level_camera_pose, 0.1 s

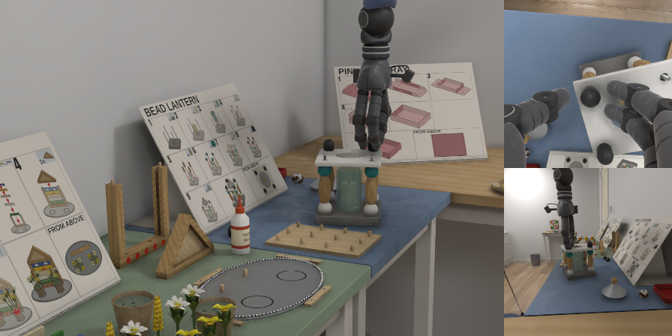R 268 366 1849, 0 100 0, -45 0 -89, 42, tips 0 -33 177, 15 31 178, -15 31 178. Base. Camera 538, 0 23 97, 100 2 0
R567591712500600500455500411042t500500500i500500500m500500500 B500500500

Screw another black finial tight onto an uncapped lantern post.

R567592712500600500496500400042t500501500
